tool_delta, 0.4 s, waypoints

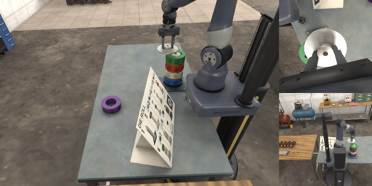R 145 504 995, 0 100 -1, -100 0 -8, 43. Base. Camera 815, -2 65 76, 100 4 0

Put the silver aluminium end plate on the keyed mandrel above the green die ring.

R471447505500500500490 B500500500
